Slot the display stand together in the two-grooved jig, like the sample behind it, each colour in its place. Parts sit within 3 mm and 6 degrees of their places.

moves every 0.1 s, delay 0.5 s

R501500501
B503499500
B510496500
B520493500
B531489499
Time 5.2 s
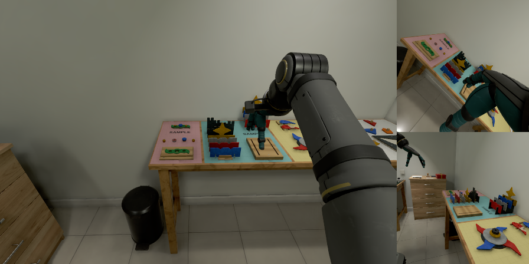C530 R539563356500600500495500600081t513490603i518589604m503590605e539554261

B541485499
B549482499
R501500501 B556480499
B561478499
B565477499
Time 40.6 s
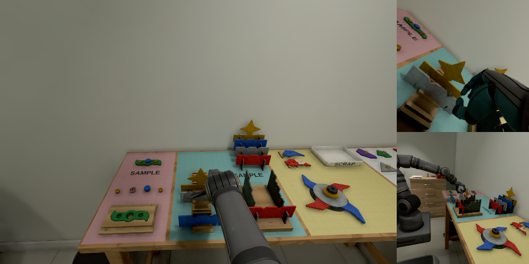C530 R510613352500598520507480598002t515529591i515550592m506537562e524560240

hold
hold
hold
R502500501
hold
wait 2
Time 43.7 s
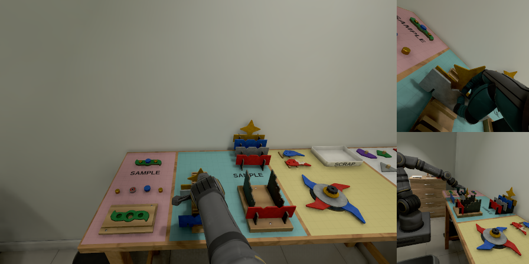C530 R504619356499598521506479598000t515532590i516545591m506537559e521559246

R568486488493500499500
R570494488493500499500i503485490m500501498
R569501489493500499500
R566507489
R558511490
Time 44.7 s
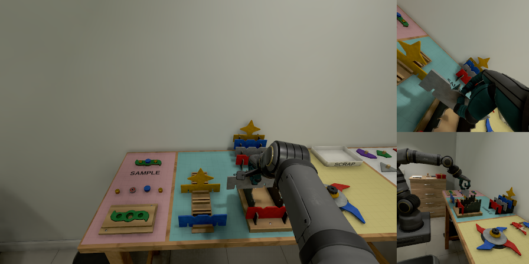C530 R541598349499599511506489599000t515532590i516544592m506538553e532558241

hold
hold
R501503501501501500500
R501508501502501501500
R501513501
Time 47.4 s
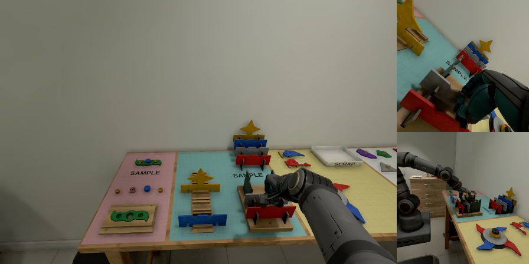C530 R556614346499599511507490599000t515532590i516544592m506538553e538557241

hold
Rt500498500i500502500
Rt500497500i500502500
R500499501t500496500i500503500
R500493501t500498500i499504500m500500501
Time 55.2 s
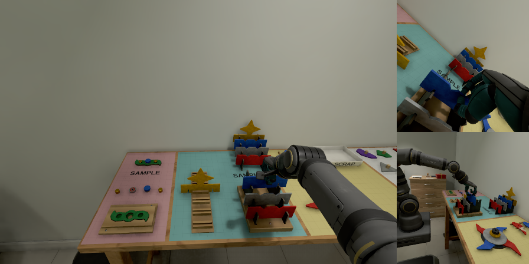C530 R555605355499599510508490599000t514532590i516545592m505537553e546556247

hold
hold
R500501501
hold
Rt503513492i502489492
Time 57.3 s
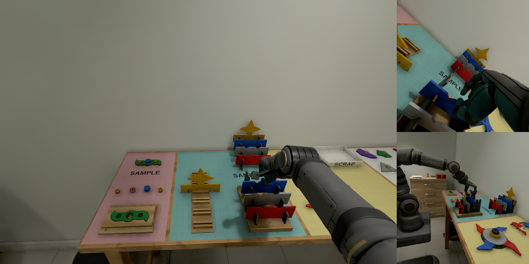C530 R551604356499599510508490599002t514528590i515550592m505536560e546556247

R432499516
R438502514500499500500
R453505511
R468507508
R483506504
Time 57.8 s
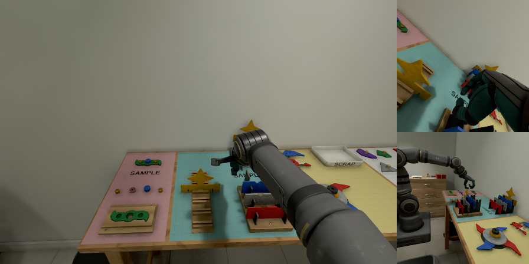C530 R526600362500600509507491599002t514528590i515550592m505536562e542555254

hold
hold
R500500501
hold
hold
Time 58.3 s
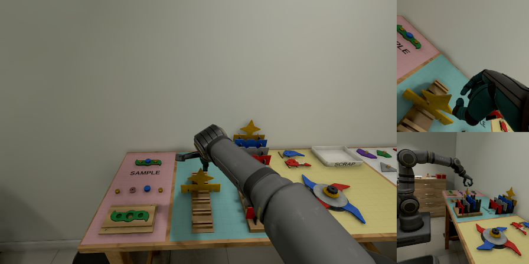C530 R506601366500600509506491599002t514528590i515550592m505536562e538555263

R501510501
R501520501
R501528501
R501529500
R501522500
hold
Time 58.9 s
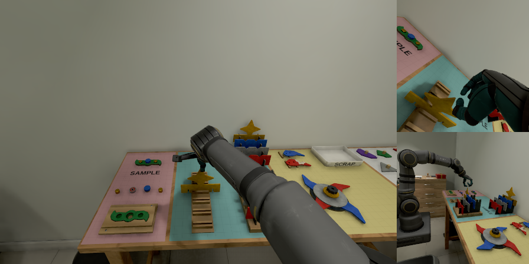C530 R505602367500600509506491599002t514528590i515550592m505536562e537555265

hold
hold
hold
Rt500502500i500497499
R501501501t500505500i500495499
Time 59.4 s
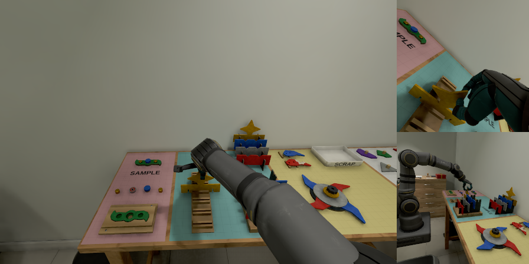C530 R505611367500600509506491599002t514528590i515550592m505536562e537555265

Ri500495500
Rt500504500i500495500
Rt500501499i500498499
R500499500t501507496i501493495m500501498
R500493500t502513492i503488491m500500497
R501483500t502515491i503486490
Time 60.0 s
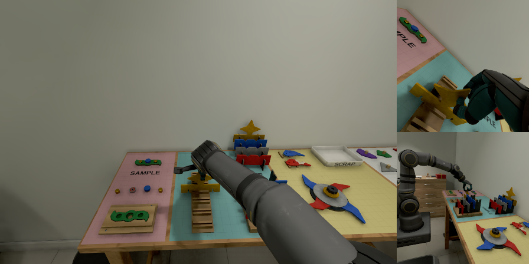C530 R505612367500600509506491599000t514531590i515547591m505536562e537555266

R504466500t503516490i504485489m500500497
R510452500
R521444499m500500497
R532443499
R545449498
R555457497m500500498
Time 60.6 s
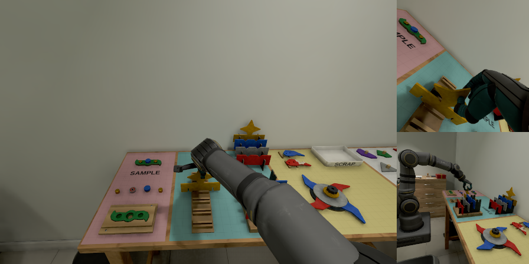C530 R505609367500600509506491599000t514533590i516545591m505536559e537555265

R563466497
R567474497
R570483497m500501498
R571489497
R567497496
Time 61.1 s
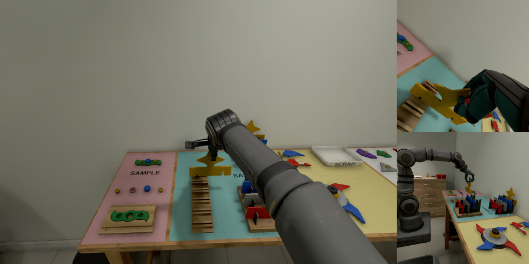C530 R515589367500600509506491599000t514533590i516545592m505536556e539554262

R561502497
R547506497
R532508499
R518507500
hold
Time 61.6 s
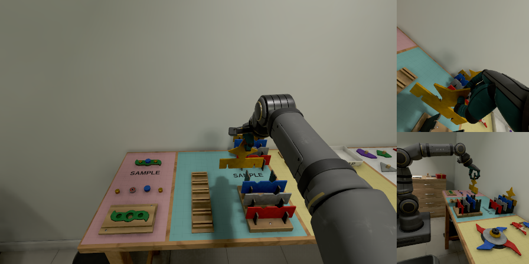C530 R541581365499600509506491599000t514533590i516545592m505537553e541554259

R503502500
hold
hold
hold
R500504501
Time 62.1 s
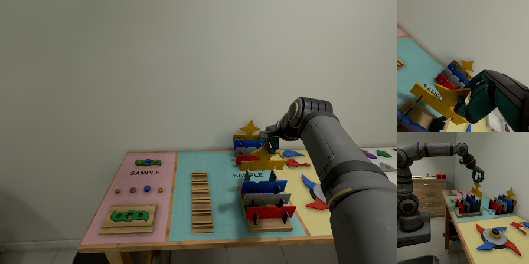C530 R556583364500600509506491599000t514533590i516545592m505537553e542555259

R500508501500501501500
R500514501
R500518500
R500520500
R500520500
R500518500
R501517501
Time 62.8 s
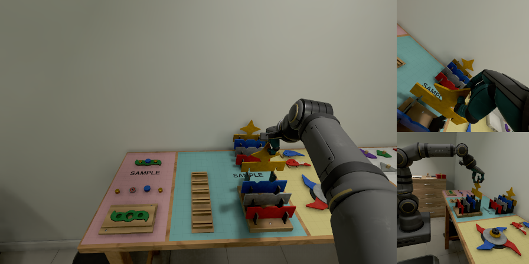C530 R556584364500600509506491599000t514533590i516545592m505537553e542555259

R501515501
R501512501
hold
R500504501
hold
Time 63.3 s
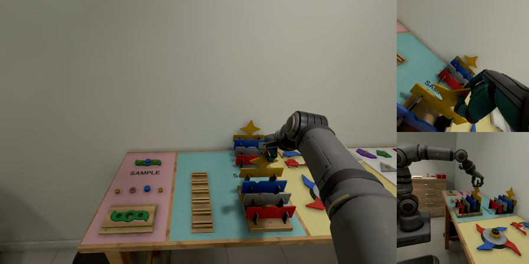C530 R556591364499600509507491599000t514533590i516545592m505537553e542555258

hold
Rt502512493i503488492
Rt501504498i501496498
Rt500499500i500501500
Rt500498500
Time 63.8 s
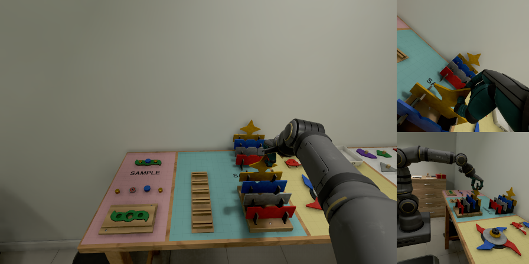C530 R556595364499600509507491599000t514533590i516545592m505537553e542555257

Rt500498500i500502500
R501498501t500497500i499503500
R501491500t500494500i499507500m500500501
R501480500t499489501i498511500m500499505
R502465499t499485501i498515500m500500505
R505453496t498484502i498517500m500500505
R515446487t499486506i499517506m500500505
R526446477t499485511i499517513
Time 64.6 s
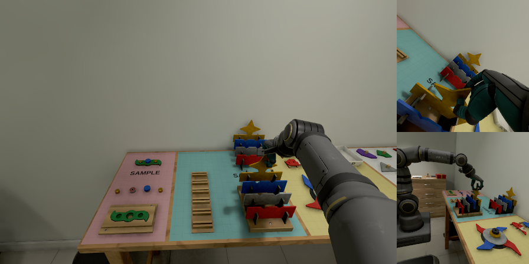C530 R556595364499600509507491599001t514530590i515548592m505537553e542555257

R535454468t500482511i500517511m500500503
R539465464t502483506i500513504
R533480469t501490501i501506500
R524493478t500495499e505501488
R514500488
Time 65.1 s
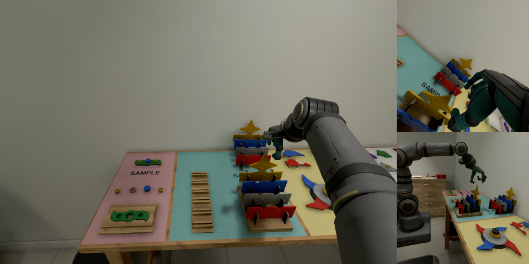C530 R557582363499600509507491599030t513511593i513570594m505537559e542555258

hold
hold
hold
hold
hold
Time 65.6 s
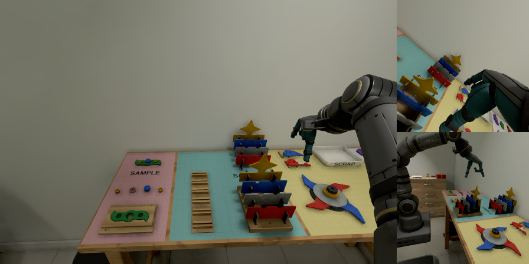C530 R571570351499600509507491599060t513490603i513589604m505537562e543555254

hold
hold
hold
hold
hold
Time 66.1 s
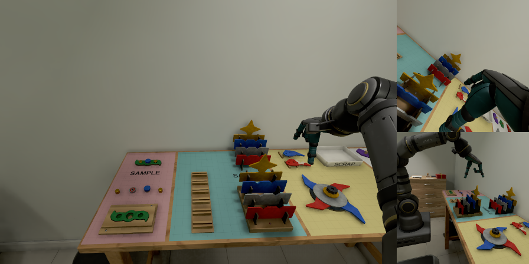C530 R572570350499600509507491599061t513489603i513589604m505537562e544555253

hold
hold
hold
hold
hold
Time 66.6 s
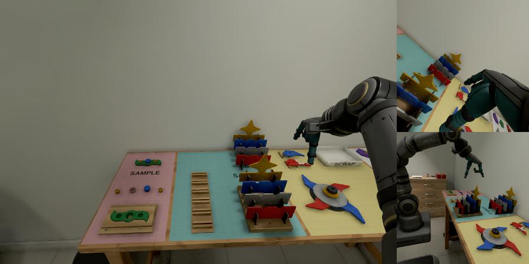C530 R572570350499600509507491599061t513489603i513589604m505537562e544555253

done
